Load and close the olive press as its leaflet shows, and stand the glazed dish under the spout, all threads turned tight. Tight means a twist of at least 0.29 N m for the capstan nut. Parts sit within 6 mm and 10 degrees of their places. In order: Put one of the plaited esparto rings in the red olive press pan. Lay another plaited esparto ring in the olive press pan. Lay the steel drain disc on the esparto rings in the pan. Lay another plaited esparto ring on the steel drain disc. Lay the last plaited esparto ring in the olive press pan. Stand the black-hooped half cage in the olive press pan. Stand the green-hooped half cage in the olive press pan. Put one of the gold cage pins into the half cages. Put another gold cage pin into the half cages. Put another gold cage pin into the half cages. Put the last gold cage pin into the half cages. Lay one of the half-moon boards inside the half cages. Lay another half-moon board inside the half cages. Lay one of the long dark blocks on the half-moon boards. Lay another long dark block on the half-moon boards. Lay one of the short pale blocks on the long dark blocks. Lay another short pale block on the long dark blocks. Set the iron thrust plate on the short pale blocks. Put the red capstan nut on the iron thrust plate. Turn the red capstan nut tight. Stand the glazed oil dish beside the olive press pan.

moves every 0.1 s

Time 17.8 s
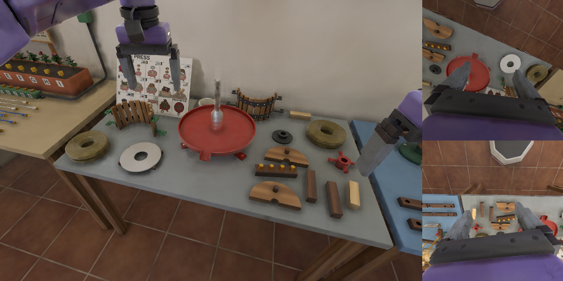C542 R573564301500600500400500507094e623543242 L466557360500600500400500507094e438517282 E503543

hold
E497508
E491524
E486539
E486539
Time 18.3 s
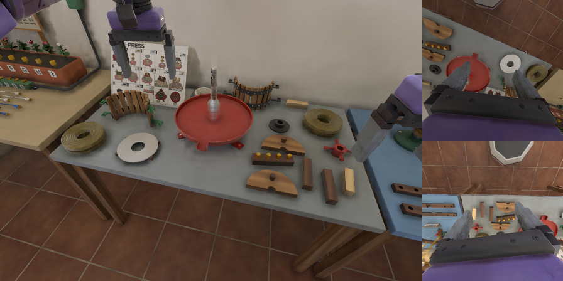C546 R571562304500600500400500505094e622541246 L462556360500600500400500505094e436516281 E502547

hold
hold
hold
hold
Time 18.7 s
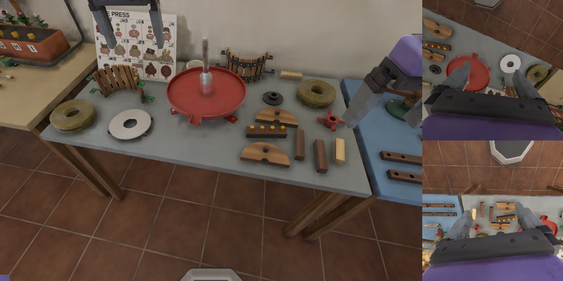C552 R568561307500600500400500501094e622540252 L458554360500600500400500501094e435514281 E500552

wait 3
R500498500 L500498500
R500493500e500493500 L500493500e500493500
R500485500e500485500 L500485500e500485500
R500477500e500477500 L500477500e500477500
